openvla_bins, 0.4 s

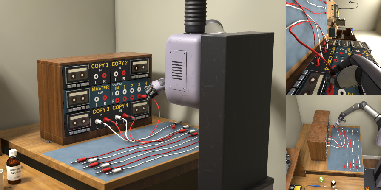R 26 14 1963, -58 63 52, -71 -7 -70, 0, tips 13 36 104, 14 41 105, 5 37 59, -8 34 53. Base. Camera 1334, 0 -98 -19

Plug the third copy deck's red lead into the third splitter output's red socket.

126 126 129 128 128 128 0 127 125 130 128 130 129 128 128 126 128 128 126 128 128 128
